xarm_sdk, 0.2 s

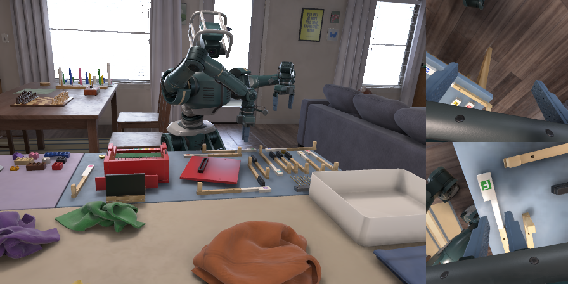R 374 -18 69, 0 0 -100, 89 -45 0, 24. L 311 301 180, 1 0 -100, 0 100 0, 110. Base. Camera 1450 -1042 507, -76 58 -30, 60 80 4
right.set_servo_cartesian([374.1, -18.3, 69.2, -179.8, 0.0, 63.4])
right.set_gripper_position(183)
left.set_servo_cartesian([310.8, 300.9, 180.4, -179.9, 0.8, -179.9])
left.set_gripper_position(850)
base.move(0.0, 0.0, 0.0)

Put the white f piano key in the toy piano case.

right.set_servo_cartesian([373.2, -20.7, 63.9, -179.8, 0.3, 63.4])
left.set_servo_cartesian([311.0, 301.0, 180.3, -180.0, 0.8, -179.9])
base.move(0.0, 0.2, 0.0)
